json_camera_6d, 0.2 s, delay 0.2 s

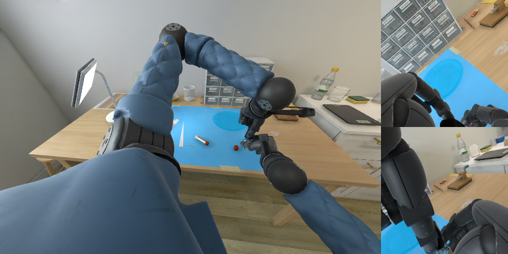R 227 58 501, -40 -4 92, 88 -30 37, 23, tips 17 26 124, 25 66 124, 6 65 124, -14 43 56. L 218 18 477, 0 78 62, -16 62 -77, 5, tips 16 -31 123, 25 -60 124, 6 -45 63, -14 -42 56. Camera 472, 0 -78 -62
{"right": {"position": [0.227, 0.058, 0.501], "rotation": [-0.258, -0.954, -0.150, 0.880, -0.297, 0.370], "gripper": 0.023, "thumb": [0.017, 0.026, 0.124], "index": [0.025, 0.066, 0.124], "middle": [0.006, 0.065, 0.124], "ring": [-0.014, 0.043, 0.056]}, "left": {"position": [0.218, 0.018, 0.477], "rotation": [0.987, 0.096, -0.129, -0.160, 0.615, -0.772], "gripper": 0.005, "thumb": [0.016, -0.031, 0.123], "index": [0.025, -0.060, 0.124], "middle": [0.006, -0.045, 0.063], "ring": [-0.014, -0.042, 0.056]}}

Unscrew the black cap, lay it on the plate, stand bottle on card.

{"right": {"position": [0.227, 0.058, 0.501], "rotation": [-0.258, -0.954, -0.150, 0.880, -0.296, 0.371], "gripper": 0.008, "thumb": [0.021, 0.042, 0.120], "index": [0.024, 0.059, 0.123], "middle": [0.006, 0.059, 0.122], "ring": [-0.014, 0.044, 0.055]}, "left": {"position": [0.219, -0.029, 0.455], "rotation": [0.986, 0.075, -0.147, -0.161, 0.611, -0.775], "gripper": 0.000, "thumb": [0.020, -0.037, 0.122], "index": [0.024, -0.053, 0.122], "middle": [0.006, -0.045, 0.064], "ring": [-0.014, -0.043, 0.056]}}
